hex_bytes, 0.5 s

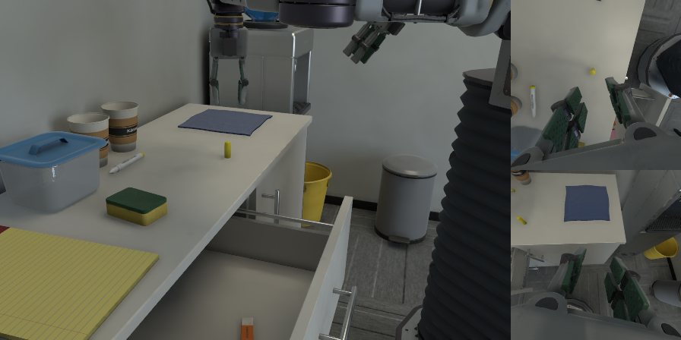R 280 161 1269, -50 83 25, 58 11 81, 44. L -56 231 1038, 0 100 0, 99 0 11, 44. Camera 1122, 1 37 93, 100 -2 0

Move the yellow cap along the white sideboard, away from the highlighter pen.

8226A7AC099CB415489B39077A9A667FA7FDA109B3
